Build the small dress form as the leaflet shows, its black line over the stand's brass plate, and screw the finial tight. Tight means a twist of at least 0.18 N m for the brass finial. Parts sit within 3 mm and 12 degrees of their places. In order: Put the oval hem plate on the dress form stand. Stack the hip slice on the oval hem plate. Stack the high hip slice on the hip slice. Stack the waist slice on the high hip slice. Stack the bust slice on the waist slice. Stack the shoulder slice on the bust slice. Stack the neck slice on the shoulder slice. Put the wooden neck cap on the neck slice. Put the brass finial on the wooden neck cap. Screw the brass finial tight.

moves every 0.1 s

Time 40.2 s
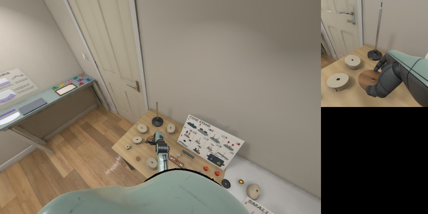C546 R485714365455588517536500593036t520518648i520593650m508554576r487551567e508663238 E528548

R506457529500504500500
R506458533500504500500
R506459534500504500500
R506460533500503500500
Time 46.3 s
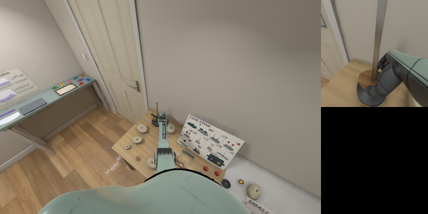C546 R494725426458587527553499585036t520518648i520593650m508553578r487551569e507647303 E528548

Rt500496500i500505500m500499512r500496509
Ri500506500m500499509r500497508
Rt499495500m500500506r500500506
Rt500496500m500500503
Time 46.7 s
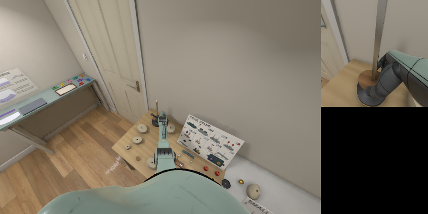C546 R494725426458587527553499585042t520514648i520599650m508553589r487548579e507647303 E528548

hold
R501499499t500498500
R504492497
R509483495t500501500
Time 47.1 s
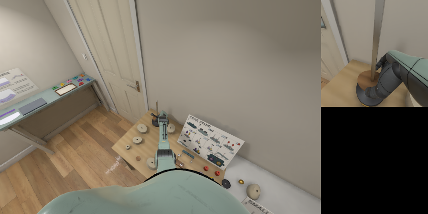C546 R495722425458587527553499585045t520512648i520599650m508553590r487548579e507648301 E528548

R513474492
R515468490
R517464488
R517465489
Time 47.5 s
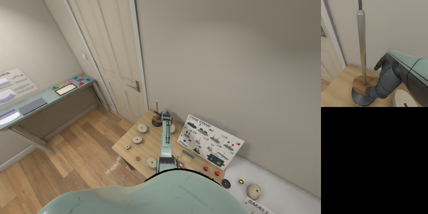C546 R502708421458587528554499584044t520513648i520599650m508553590r487548579e509652293 E528548

R511478494
R504493498
hold
hold
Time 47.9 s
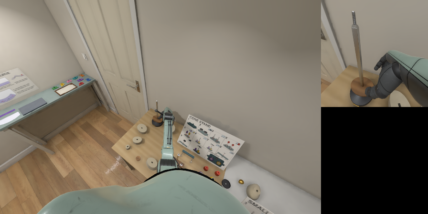C546 R504704420458587527553499585044t520513648i520599650m508553590r487548579e510654291 E528548

hold
Rt499498501i501504501m500500504
Rt499490502i504510502m499502524
Rt500481501i506519501m498527549
Rt500478498i507517499m500564552
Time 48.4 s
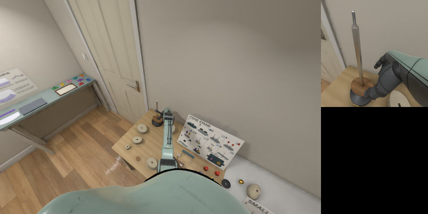C546 R504704420458587527553499585061t519503650i523611652m507556616r487548579e510653291 E528548

Rt500484497i507515497m501562534
Rt500492498i505507498m502546511
Rm501520501
hold
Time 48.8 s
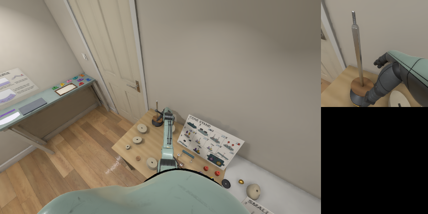C546 R504704420458587527553499585115t519487648i530622650m508622650r487548579e510653291 E528548

hold
R491504487500503501500i500501500
R482509473500506501500t500504501i500498500m500498500r500500499
R475513465501506500500t500501500i500499500m500499499r500500501
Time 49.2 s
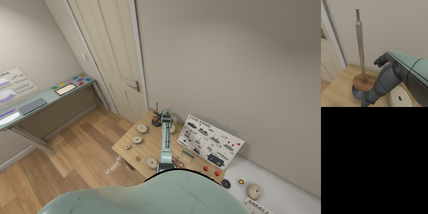C546 R500706414459586529557500582115t519488648i530623650m508625650r487548579e508656284 E528548

R471514464501506500500t500503501i500496500m500496500
R465516470500506500500t500505501i500496500m500495500r500500501
R460516479500504500500t500507501i500495500m500495500
R456513484500503500500m500495500
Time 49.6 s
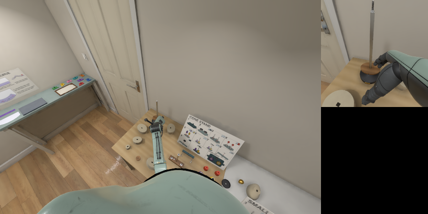C546 R485712402462586534564498577105t520494649i530617650m508619650r487548580e504660272 E528548

R454511485499503501500t500501500m500499500r500500499
R456512488499502501500t500505501i500497500m500497500r500501497
R461517492500501501500t500499500i501500500m501500500r500500499
R470522498500501501500t500504500i500499500m500497500
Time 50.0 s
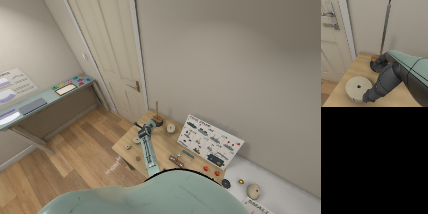C546 R469717397463586535567499575099t520498650i530614650m508617650r487549578e499660271 E528548

R481524502t500497499i500502500m501500500r500500502
R491515502t500499500i499500500m500499500r500500501
R498505500t500498499i500501500m500501500
hold
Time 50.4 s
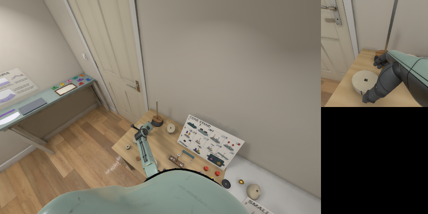C546 R461725396462586535567500574100t520496649i530616650m508616650r487548580e497659274 E528548

hold
R495512505
R490525510
R488526510
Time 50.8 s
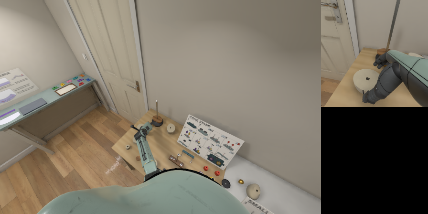C546 R459731399462586535567500574100t520496648i530616650m508616650r487548580e495658279 E528548

R491519508
R496510504
R499503500
hold
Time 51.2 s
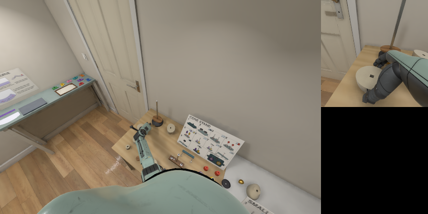C546 R456736401462586535567500574100t520496648i530616650m508616650r487548579e492655284 E528548

Rt500503500i500499500m500498500
Rt500507500i500495500m500495500
Rt500510500i500492500m500492500
Rt499511500i500490500m500490500
